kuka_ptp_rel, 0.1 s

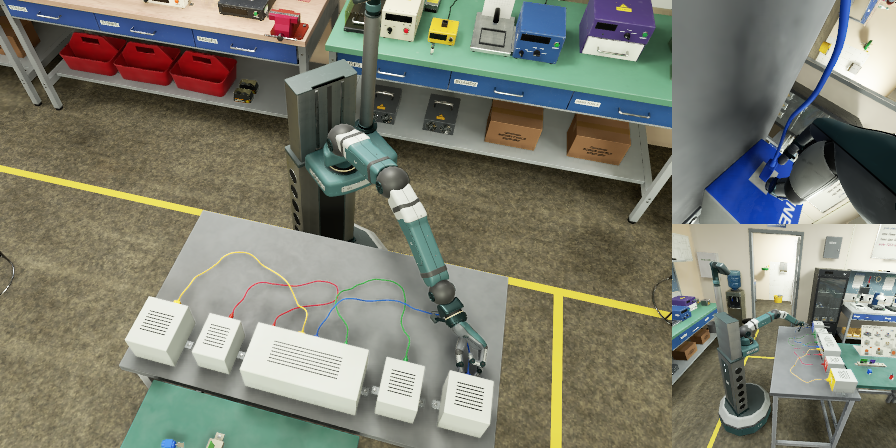R joints 4 66 57 -15 -86, 916 -89 913, 70 -65 -29, 64 76 -13, 12, tips 15 27 124, 15 66 126, 6 42 72. Torso joints 581. Base. Camera 1240 -721 2369, -53 31 -79, 50 87 0

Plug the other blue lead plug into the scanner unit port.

PTP_REL {A1 -0.31, A2 -1.85, A3 1.96, A4 0.33, A5 0.05}
GRIP(11.7)
